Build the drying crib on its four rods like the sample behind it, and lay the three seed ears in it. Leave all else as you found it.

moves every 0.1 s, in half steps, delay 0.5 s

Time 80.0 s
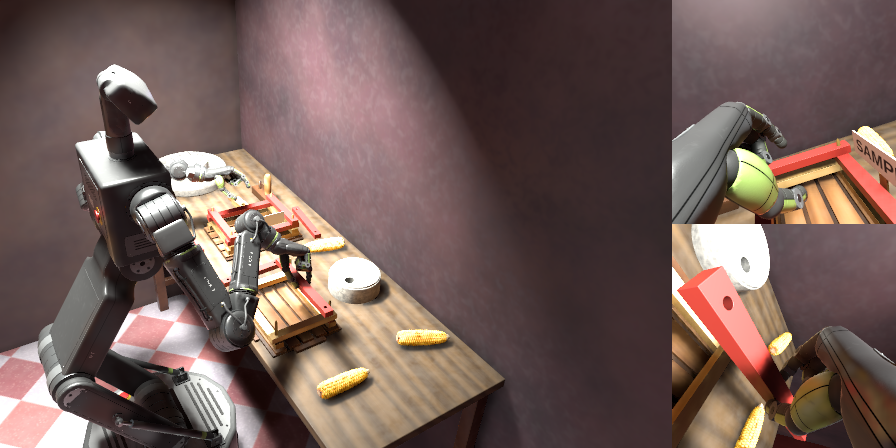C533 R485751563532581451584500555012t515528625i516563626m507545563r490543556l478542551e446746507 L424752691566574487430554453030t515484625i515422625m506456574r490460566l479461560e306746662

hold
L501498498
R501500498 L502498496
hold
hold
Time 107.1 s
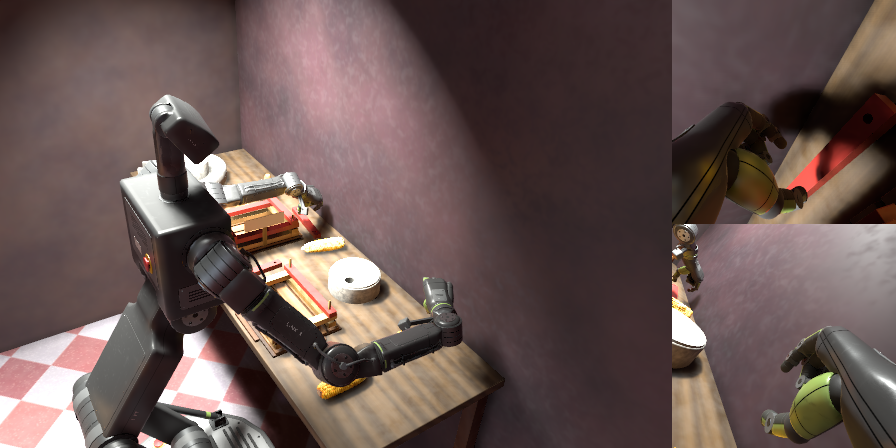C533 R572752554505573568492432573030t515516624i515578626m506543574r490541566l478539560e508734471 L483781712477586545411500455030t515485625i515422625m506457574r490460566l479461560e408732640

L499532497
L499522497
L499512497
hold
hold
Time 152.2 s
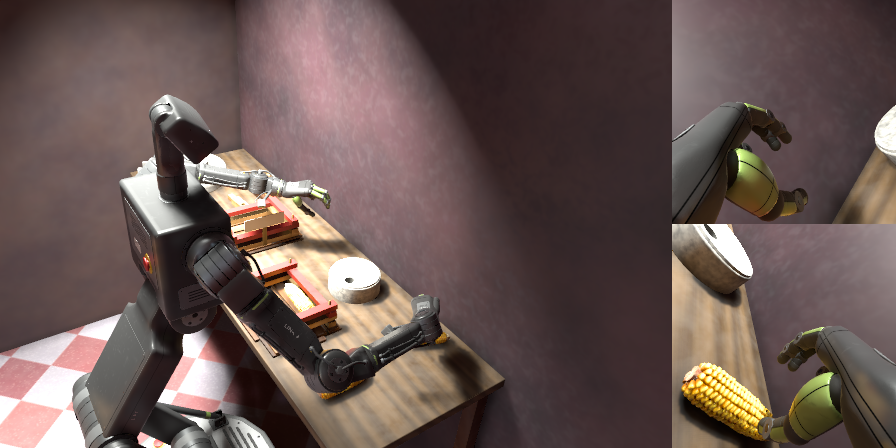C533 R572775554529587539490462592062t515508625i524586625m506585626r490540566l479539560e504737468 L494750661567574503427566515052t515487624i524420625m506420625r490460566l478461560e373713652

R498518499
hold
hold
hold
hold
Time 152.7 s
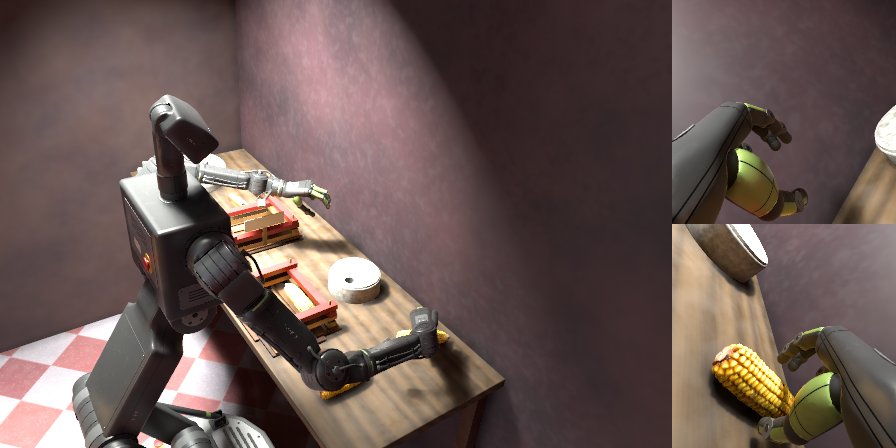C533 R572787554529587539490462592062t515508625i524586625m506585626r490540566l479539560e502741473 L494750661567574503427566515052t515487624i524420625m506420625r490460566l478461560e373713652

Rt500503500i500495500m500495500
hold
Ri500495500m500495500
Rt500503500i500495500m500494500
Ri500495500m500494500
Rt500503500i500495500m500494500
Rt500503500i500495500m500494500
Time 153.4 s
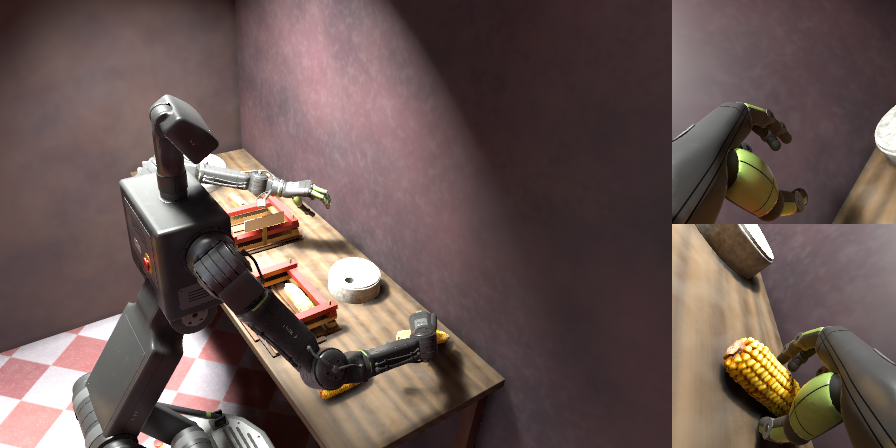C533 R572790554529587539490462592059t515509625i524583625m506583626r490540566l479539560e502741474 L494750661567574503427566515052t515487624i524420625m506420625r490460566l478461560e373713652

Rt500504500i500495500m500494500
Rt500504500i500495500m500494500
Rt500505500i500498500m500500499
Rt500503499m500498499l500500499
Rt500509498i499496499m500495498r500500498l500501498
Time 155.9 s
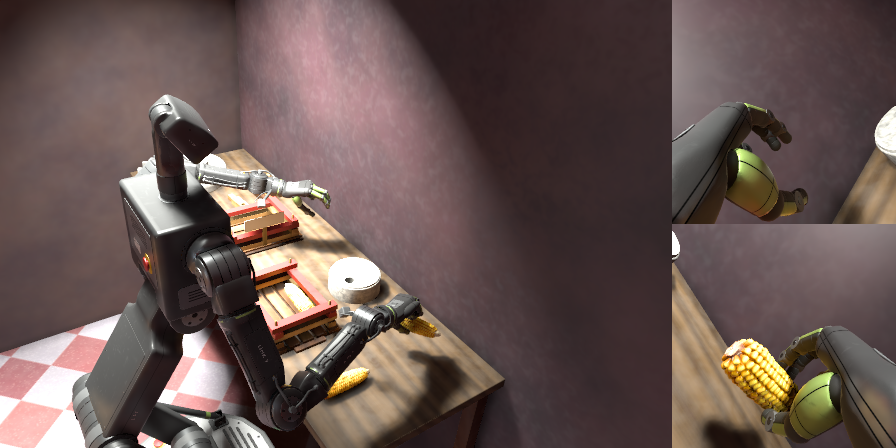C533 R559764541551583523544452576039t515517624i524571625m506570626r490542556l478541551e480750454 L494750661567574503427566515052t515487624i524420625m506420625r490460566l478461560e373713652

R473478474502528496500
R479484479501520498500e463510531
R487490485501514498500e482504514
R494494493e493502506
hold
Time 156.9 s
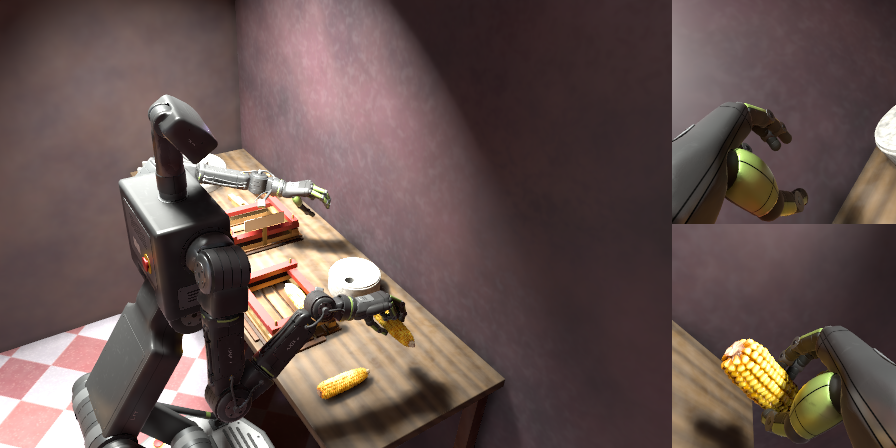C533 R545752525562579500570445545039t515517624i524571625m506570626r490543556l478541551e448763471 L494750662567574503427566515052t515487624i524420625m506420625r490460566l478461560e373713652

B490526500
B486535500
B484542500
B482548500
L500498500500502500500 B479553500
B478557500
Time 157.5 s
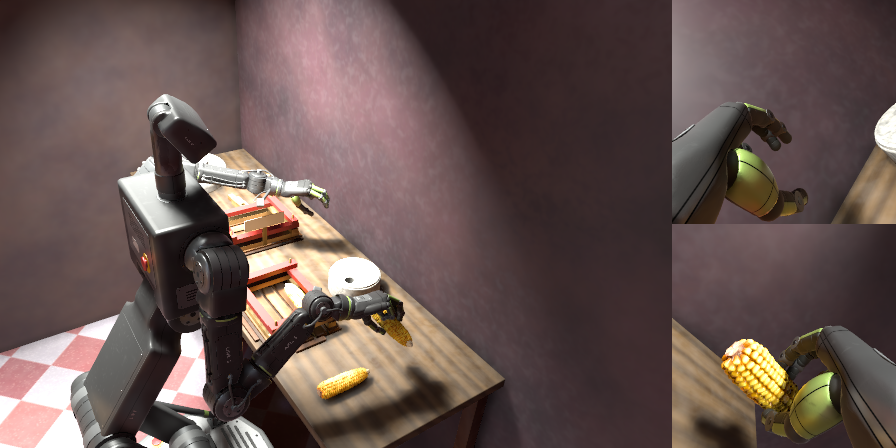C533 R543753527561579500570445545039t515517624i524571625m506570626r490543556l478541551e445763473 L492750663567574503427566515052t515487624i524420625m506420625r490460566l478461560e370713654

B477559501
B477561501
B476561500
B477559500
L499498497 B478556500
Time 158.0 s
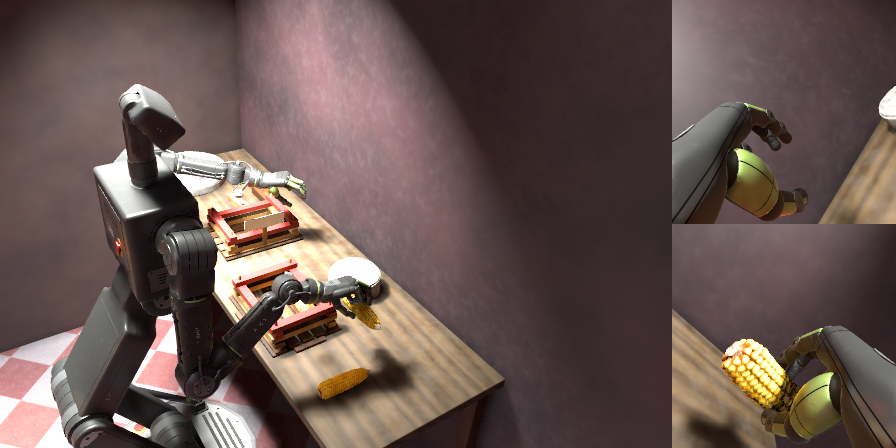C533 R522752542562579500570445545039t515517624i524571625m506570626r490543556l478541551e425763488 L471750678567574503427566516052t515487624i524420625m506420625r490460566l478461560e350712669

B480552500
B482547500
B484541501
B487534501
B490526500
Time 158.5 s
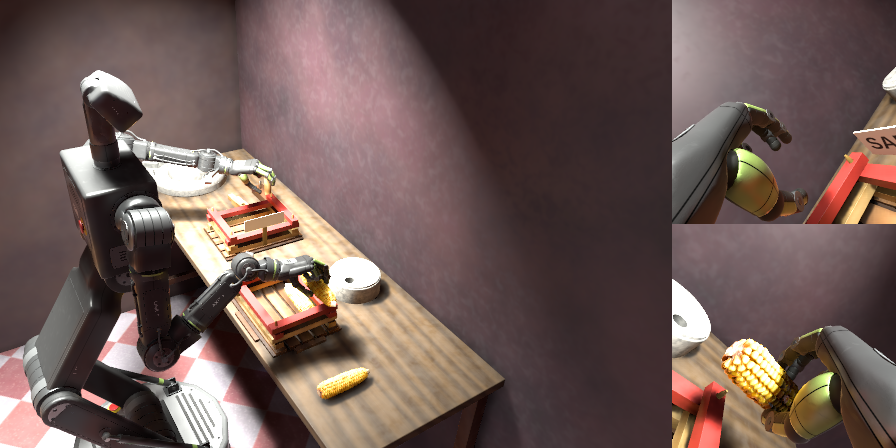C533 R493752563562579500570445545039t515517624i524571625m506570626r490543556l478541551e397763508 L442750699568574503427566516052t515487624i524420625m506420625r490460566l478461560e322712689

B494517500
B497508500
hold
hold
hold
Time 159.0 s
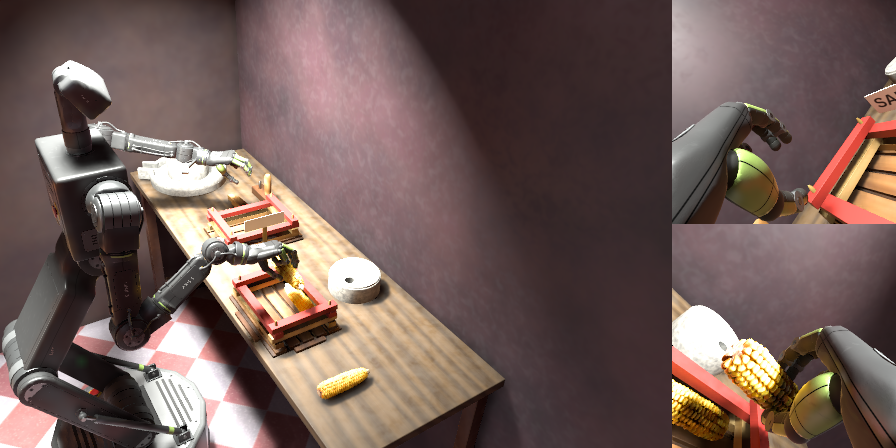C533 R472752579562579500570445545039t515517624i524571625m506570626r490543556l478541551e376763523 L420750715568574503427566515052t515487624i524420625m506420625r490460566l478461560e300712705

hold
hold
hold
hold
hold
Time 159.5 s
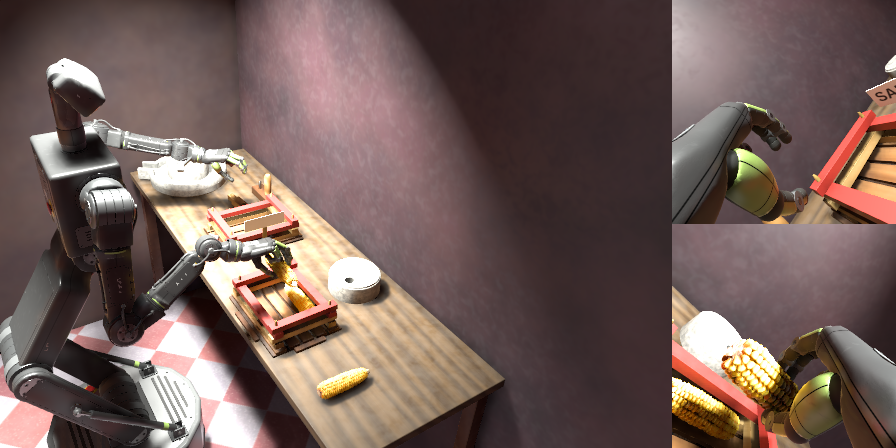C533 R469752581562579500570445545039t515517624i524571625m506570626r490543556l478541551e372763526 L417750717567574503427566516052t515487624i524420625m506420625r490460566l478461560e297712708

R498516499496500509500e515496487
R496536500490500517500e530494479
R493552501484500524500e530496488
R493562501482500529500
R495562502482500529500
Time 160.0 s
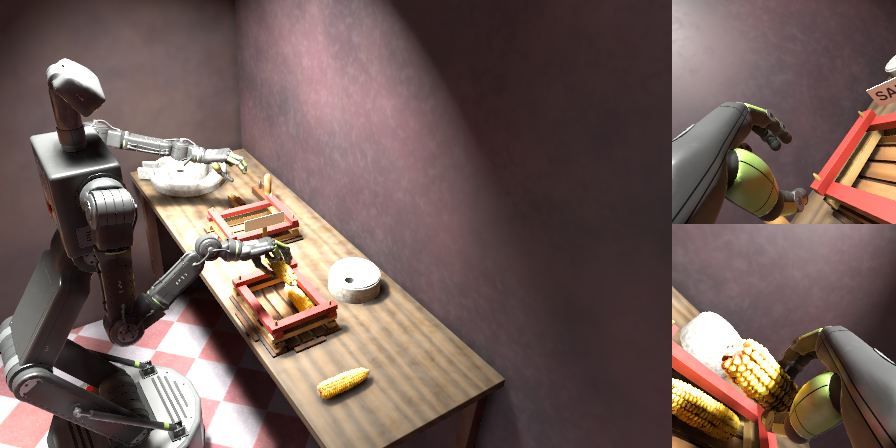C533 R468752581562579500570445545039t515517624i524571625m506570626r490543556l478541551e372763526 L417750717567574503427566516052t515487624i524420625m506420625r490460566l478461560e296712708

R495562502482500529500
R499560502483500527500
R502558501483500525500
R503550499489500519500
R501542498495500511500
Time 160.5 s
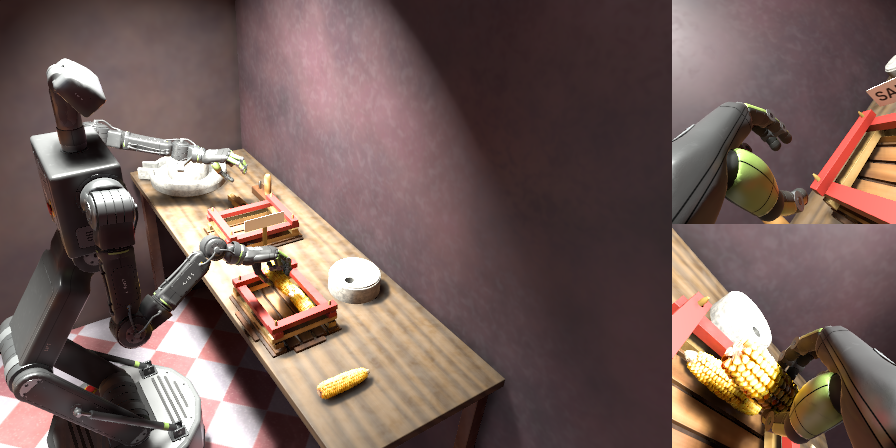C533 R467763582548587491578462550039t515517624i524571625m506570626r490543556l478541551e377763524 L417750717567574503427566516052t515487624i524420625m506420625r490460566l478461560e296713708

R498532499
R498524499
R499512497500500500500
hold
hold
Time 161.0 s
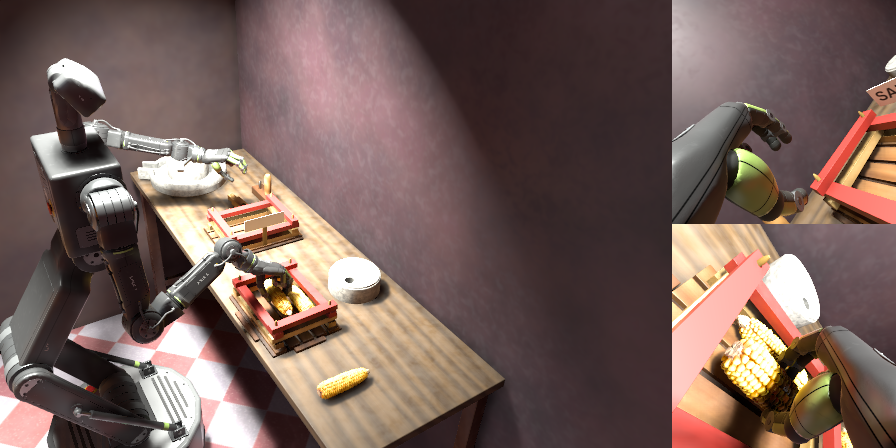C533 R466780582526594477583490554039t515517624i524571625m507570626r490543556l478541551e384763529 L417750717567574503427566516052t515487624i524420625m506420625r490460566l478461560e296712708

R499500497t501508499i499496499m500496498
Rt500499500i500499500m500499500
Rt500498500i500502500m500502500
Rt500496500i500504500m500504500
Rt500494500i500509500m500511500r500499502l500499501
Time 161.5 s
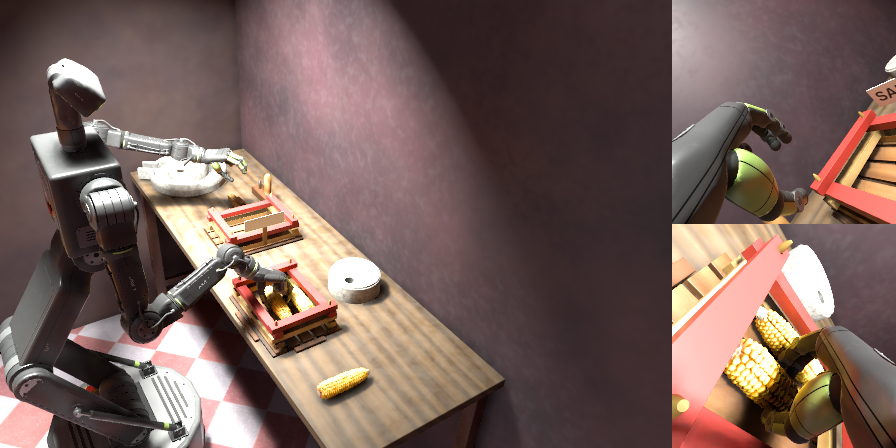C533 R466786582524594476584492554038t515517624i524571625m506570626r490543556l478541551e382763529 L417750717567574503427566516052t515487624i524420625m506420625r490460566l478461560e296712708

Rt500496500m500510500r500496504l500499504
Rt499500500i500505500m500506500r500499505l500499503
Rt500502500i500501500r500499503l501498504
R501498498r499501505l501499504
Rl501499504
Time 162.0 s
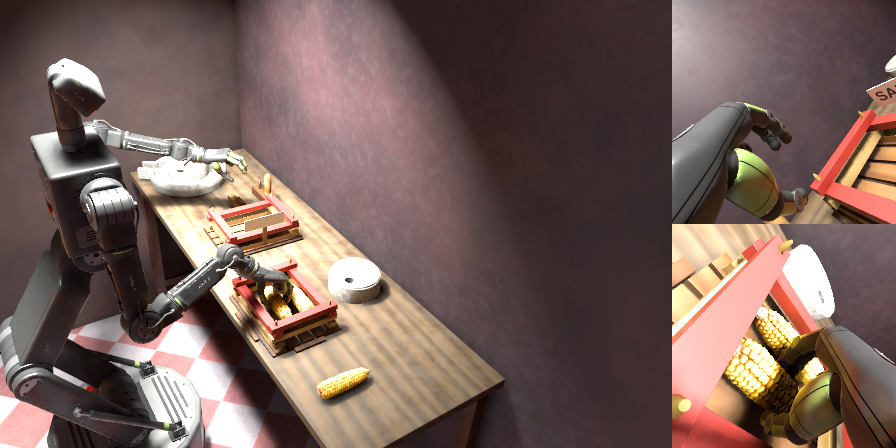C533 R466786582524594476584492554045t515514624i524574625m507573625r490543556l478541551e382763529 L417750717567574503427566516052t515487624i524420625m506420625r490460566l478461560e296712708

R501492498503500493500t500501500
R499484497510500483500t500502500r500500502l500500502
R499478497516500476500
R501478498519500474500t500501500
R504484502520500472500r500499501e464498478
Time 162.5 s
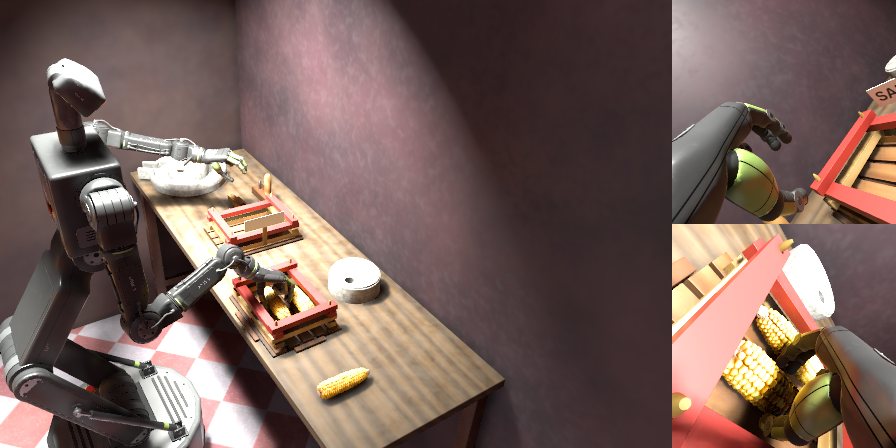C533 R466786582524594476584492554053t515512624i524580625m507580625r490541562l479539557e382763529 L417750717567574503427566516052t515487624i524420625m506420625r490460566l478461560e296712708

R507490503518500471500e473496474
R509494504513500477500e486496482
R513496506508498488500
R512496508504498495500
R511496505
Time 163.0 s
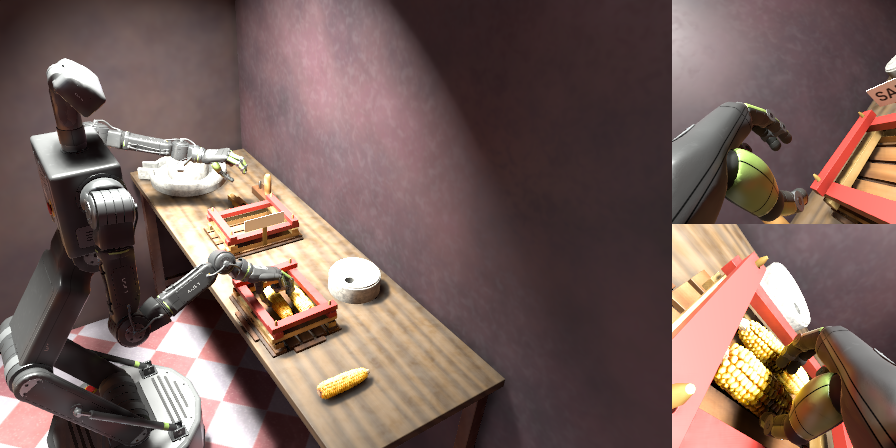C533 R467782582541590487580470552052t515513624i524580625m507581625r490541565l478539560e376763525 L417750717567574503427566516052t515487624i524420625m506420625r490460566l478461560e296712708

R505482503500502500500
R501452498500506500500
R500434496502514501500e520502518
R505434489503526504500e530504530
R513442482503536504500e537504540
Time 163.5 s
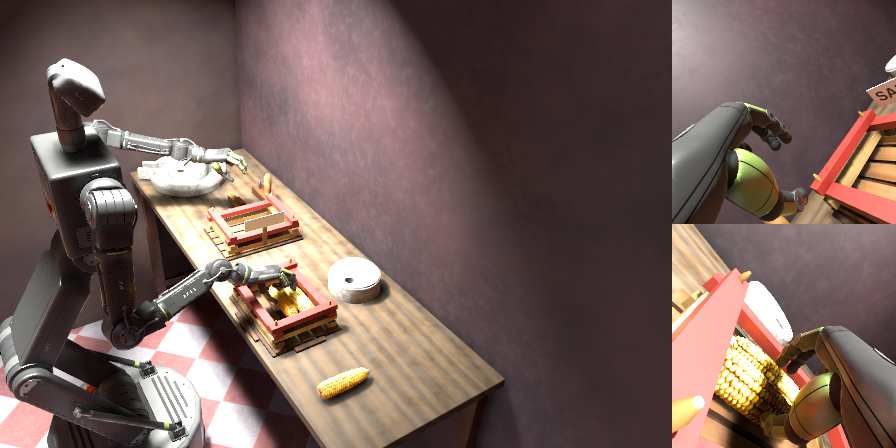C533 R470780585553584495575455549052t515513624i524580625m507581625r490540566l478539560e373762522 L417750717567574503427566516052t515487624i524420625m506420625r490460566l478461560e296712708

R517452473505538504500e541502535
R523464462505538503500e542498522
R530476450504538502500e544494510
R536486438504538502500e538492509
R543496428505538503500
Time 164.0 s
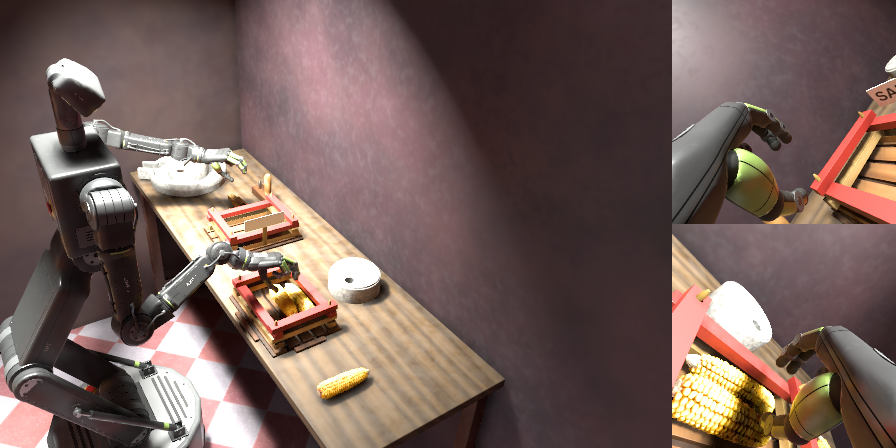C533 R472767584551585489582456537052t515513624i524580625m507581625r490540566l478539560e377763527 L417750717567574503427566516052t515487624i524420625m506420625r490460566l478461560e296712708

R548508423505538503500
R549516419504538502500
R549518417504538502500
R548518419504538502500e531490506
R547518420504536500500e535488506
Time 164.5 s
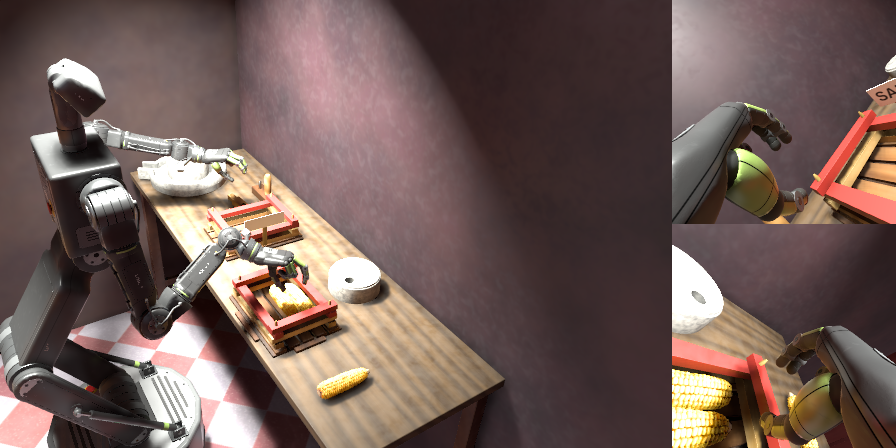C533 R479760571542587476590457504052t515513624i524580625m507581625r490540566l478539560e388762532 L417750717567574503427566516052t515487624i524420625m506420625r490460566l478461560e296712708

R547518420505536498500e538488509
R547520420504538500500e541486511
R547518420504538500500e548480512
R549518421505538498500e551476509
R549518421505538498500
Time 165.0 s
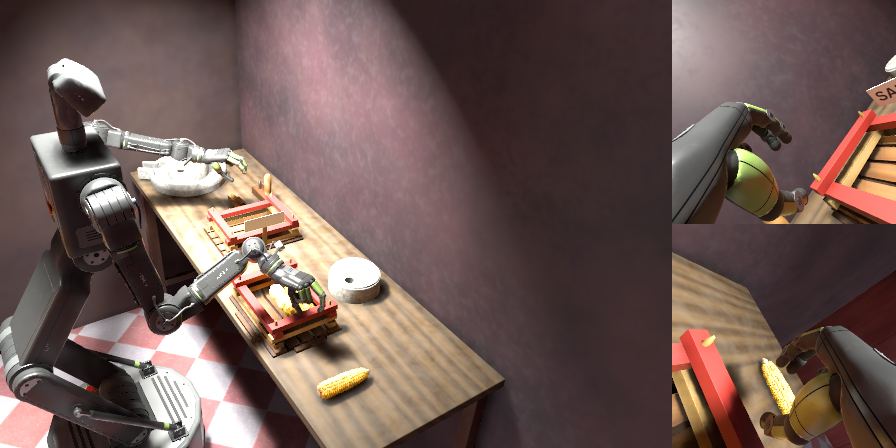C533 R492765549530589466587460470052t515513624i524580625m507581625r490540566l478539560e395761535 L417750717567574503427566516052t515487624i524420625m506420625r490460566l478461560e296712708

R546518422505536498500
R542516427504534497500
R535514437504528497500
R528508451503522499500
R516504470501514498500
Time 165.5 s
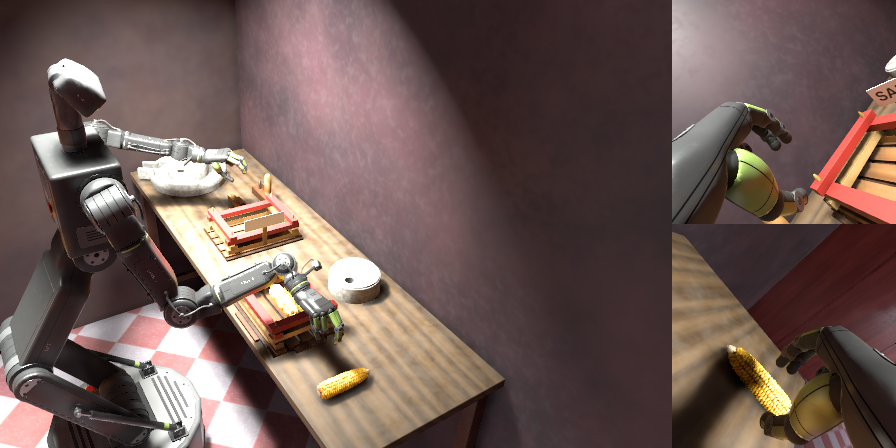C533 R505771528517591462570462440052t515513624i524580625m507581625r490540566l478539560e407756538 L417750717567574503427566516052t515487624i524420625m506420625r490460566l478461560e296712708

hold
hold
hold
hold
R499520497t500495500i500505500m500505500
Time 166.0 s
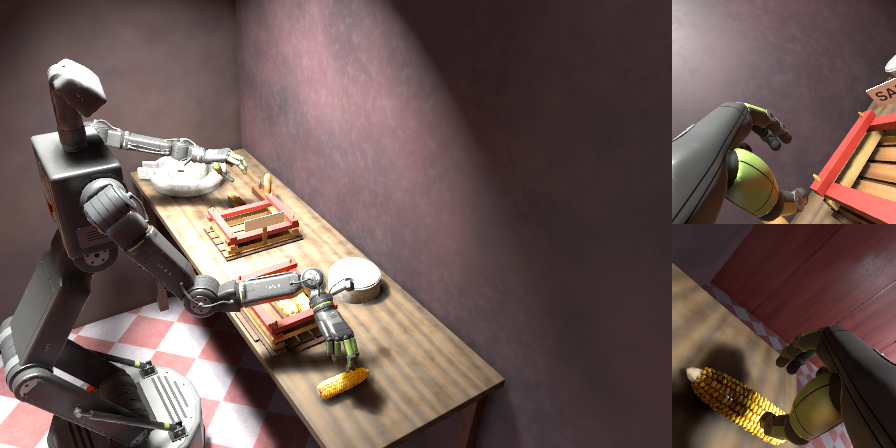C533 R515775511508592462551463422052t515513624i524580625m507581625r490540566l478539560e421747539 L417750717567574503427566516052t515487624i524420625m506420625r490460566l478461560e296712708

R499540497500498500500
R499548497
R498546499
R498540499
R498532499
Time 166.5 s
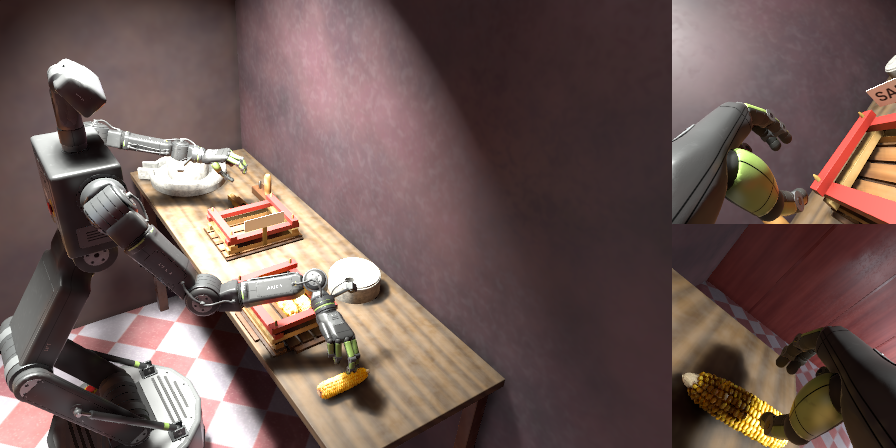C533 R515776510508592462550463422052t515513624i524580625m507581625r490540566l478539560e422746539 L417750717567574503427566516052t515487624i524420625m506420625r490460566l478461560e296712708

R498518499
hold
hold
hold
hold
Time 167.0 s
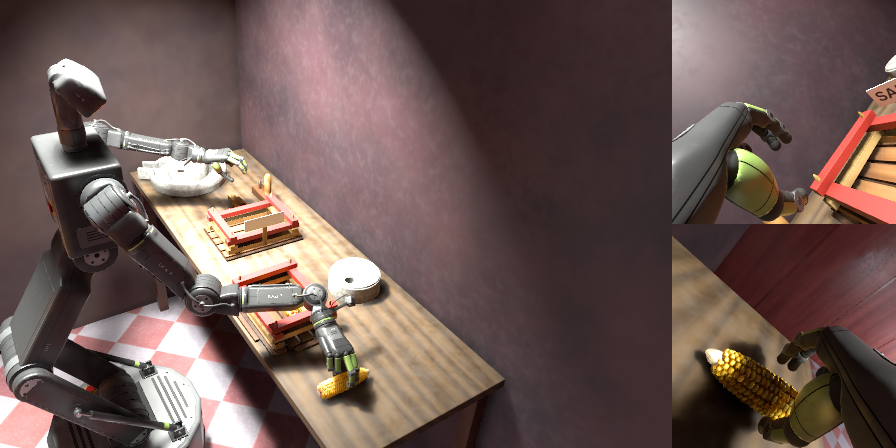C533 R515788510508592461550463422061t515509624i524585625m507585625r490540566l478539560e422746539 L417750717567574503427566516052t515487624i524420625m506420625r490460566l478461560e296712708

Rt500506500i500495500m500495500
hold
Rt500506500i500495500m500495500
Rt500504500i500495500m500495500
Rt500504500i500495500m500495500
Ri500495500m500495500
Rt500504500i500495500m500495500
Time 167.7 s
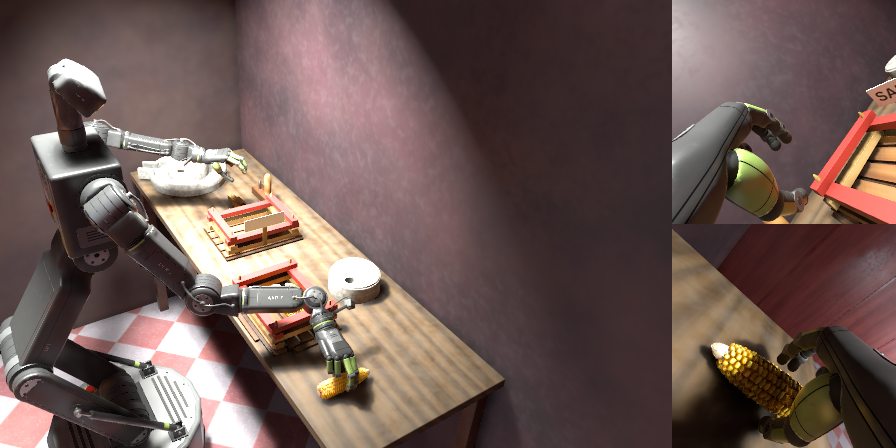C533 R515790510509592461550463422057t515511624i524583625m507583625r490540566l478539560e422746539 L417750717567574503427566516052t515487624i524420625m506420625r490460566l478461560e296712708

Rt500504500i500495500m500495500
Rt500499500i499500500m500495500
Rt500503500i500499500m500499500
Rt500509499i499497500m500497499r500500498l501500498
Rt501515498i500493499m500495498r500500497
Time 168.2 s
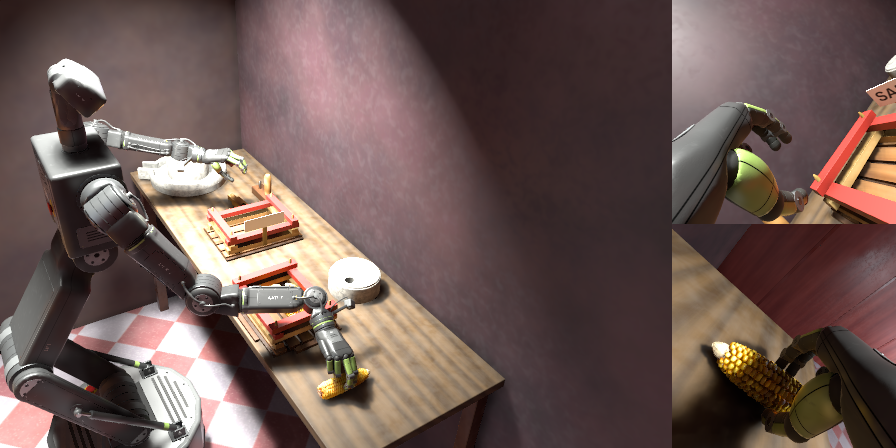C533 R515790510509592461550463422043t515517624i524575625m507576625r490540566l478539560e422746539 L417750717567574503427566516052t515487624i524420625m506420625r490460566l478461560e296712708

R498494499t501515497l501500497
R498468499500498500500t501515497i499491498m499492498r500500497
R498442499500494500500t501515497m499492498r500500497l501501497
R493440505498482499500
R485452513497470496500r500500497l500500498
R475462524495464496500l500500498
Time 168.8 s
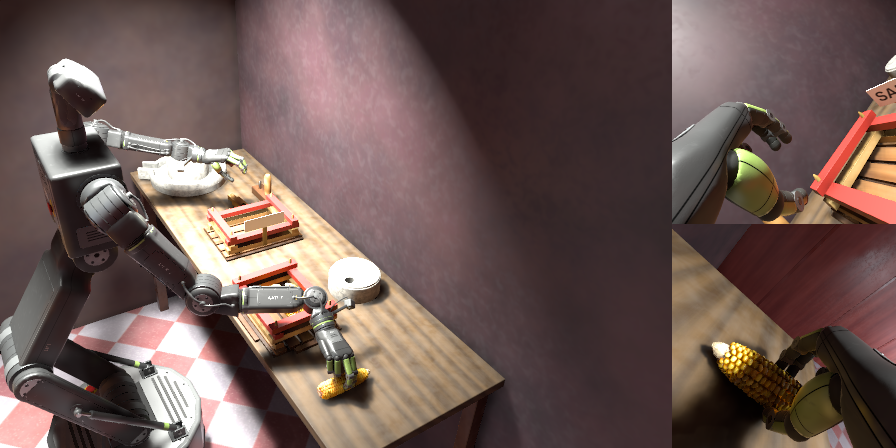C533 R515790510508592461550463422039t515519624i524573626m507573625r490540564l479539558e422746539 L417750717567574503427566516052t515487624i524420625m506420625r490460566l478461560e296712708

R466462535495464496500r500501497l500500498
R456464550497464496500
R448464562497462496500r500501498l500501498e436526472
R440468571497464496500e437522474
R435470575498464495500e437520479
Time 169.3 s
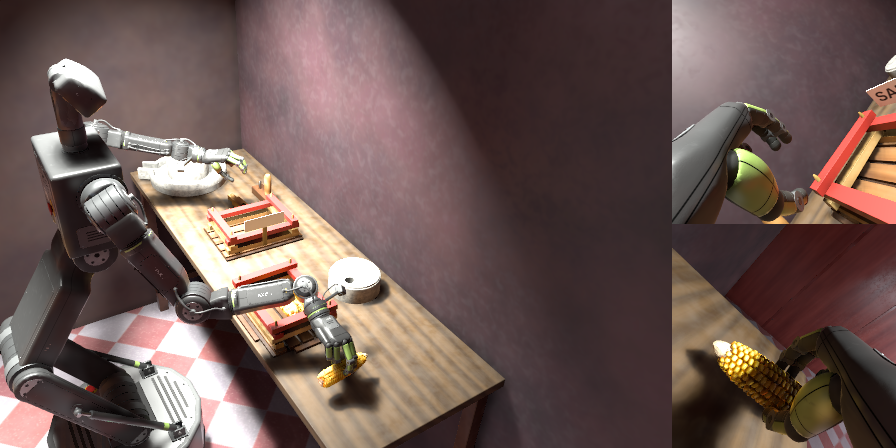C533 R514778512516591462562461432039t515519624i524573625m506572625r490540560l479540555e416750536 L417750717567574503427566516052t515487624i524420625m506420625r490460566l478461560e296712708

R440474571500464496500r500501499l500501499e444516478
R445476565500464496500e450510474
R448478562498464495500e455504470
R448480562498462495500
R449480560500462496500
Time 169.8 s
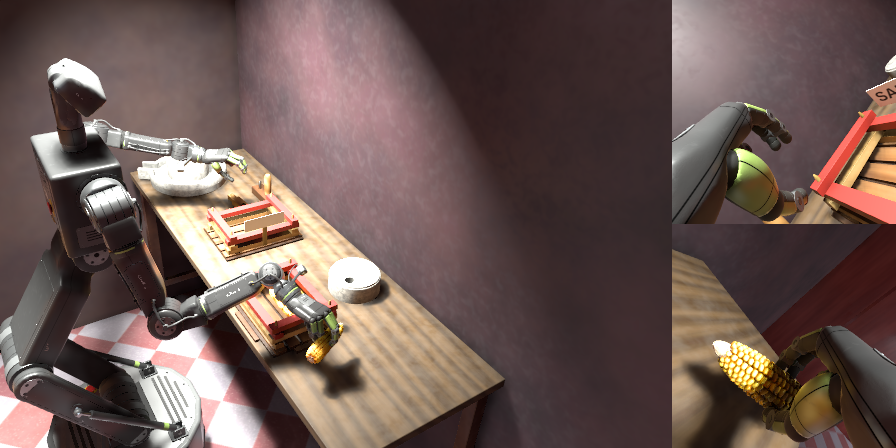C533 R501769528531589468580457458039t515519624i524573625m506572625r490541557l478541552e399758529 L417750717567574503427566516052t515487624i524420625m506420625r490460566l478461560e296712708

R447478559502464496500
R445476565502464496500
R442476570500464496500e476494471
R439480573500464496500e478492472
R440484569503464495500e480490473
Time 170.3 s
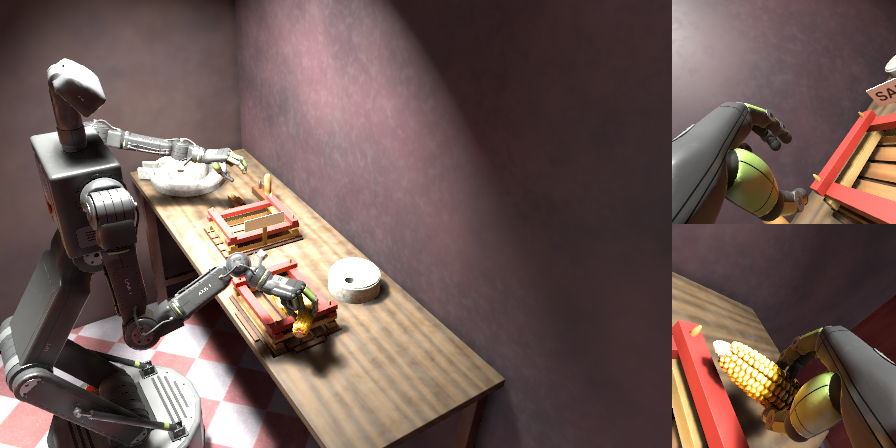C533 R487764547545587480587452488039t515519624i524573625m506572625r490542556l478542551e385761521 L417750717567574503427566516052t515487624i524420625m506420625r490460566l478461560e296712708

R449490560503462495500
R459498545502462496500
R470504530504464497500
R481510517504468497500
R492514507502476496500
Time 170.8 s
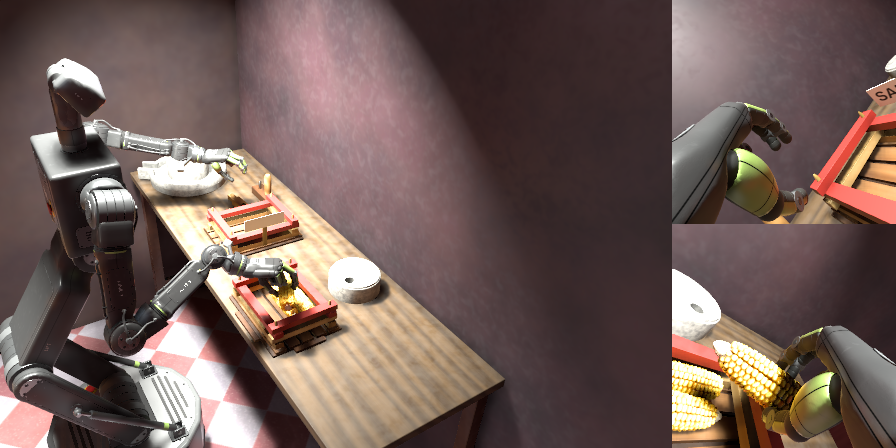C533 R471758566552585497584449517039t515519624i524573625m506572625r490542556l478542551e377759514 L417750717567574503427566516052t515487624i524420625m506420625r490460566l478461560e296712708

R497516501501484498500
hold
R499502497
hold
hold
